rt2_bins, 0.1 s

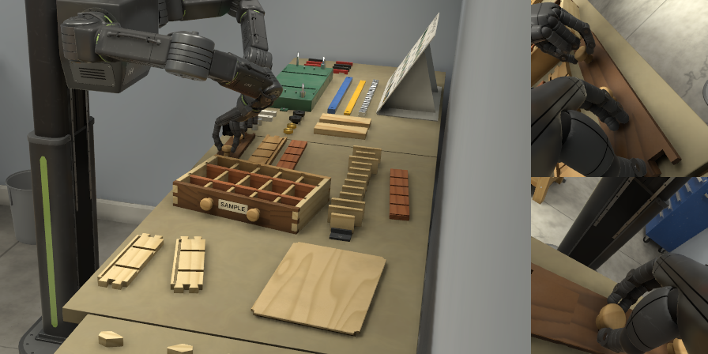R 381 -51 38, 0 -1 -100, -96 26 0, 23, tips 12 21 105, 20 56 105, 6 57 105, -9 34 55, -18 33 50. L 379 120 26, 0 6 -100, 0 100 6, 39, tips 13 -13 105, 20 -64 106, 5 -65 106, -8 -34 55, -18 -32 50. Base. Camera 883 -1866 720, -20 91 -38, 97 23 4

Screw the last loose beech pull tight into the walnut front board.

0 128 128 128 128 128 128 238 130 141 123 127 123 126 128 124 126 128 128 127 128 128 128 128 128 128 128 128 128 132 128 128 128 128 128 128 128 128 128 128 128 128 128 128 128 128 128 128
